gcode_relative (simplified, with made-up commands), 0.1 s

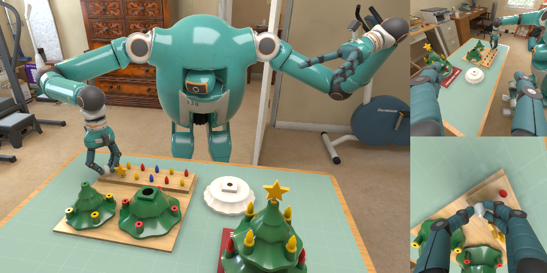R 402 -336 52, 1 0 -100, -69 72 0, 13, tips 0 -15 146, 12 15 147, -12 15 147. L 428 290 365, 19 -89 -41, -98 -19 -4, 126, tips 0 75 145, 12 -74 147, -12 -74 147. Base. Camera 1129 -82 553, -87 8 -48, 8 100 1

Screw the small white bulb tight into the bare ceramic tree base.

T1 G91 G1 X0.0 Y0.0 Z7.9 A0.0 B0.0 C0.0 S0.0
T1 M100 (index) 0.0 -1.4 -0.3
